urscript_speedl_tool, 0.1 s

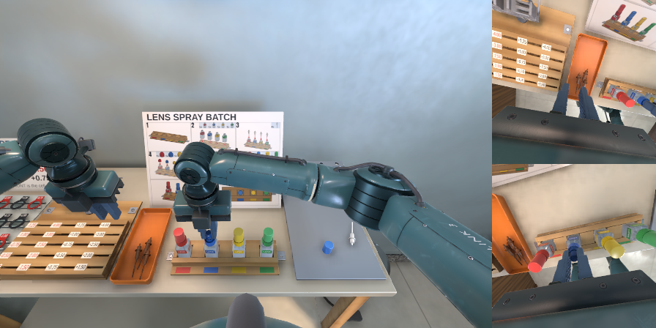R -88 453 288, 0 100 -2, 100 0 1, 13. L -308 400 303, 0 99 11, 100 0 2, 20. Base. Head 0 40. Camera 1362, 0 64 77, 100 0 0

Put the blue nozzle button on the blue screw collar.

speedl(in_tool([0.000, 0.000, 0.000, 0.00, 0.00, 0.00]), a=5) # right
rq_move(238) # right
speedl(in_tool([0.000, 0.000, 0.000, 0.00, 0.00, 0.00]), a=5) # left
rq_move(208) # left
set_base([0.000, 0.000, 0.00])
set_head([0.00, 0.00])
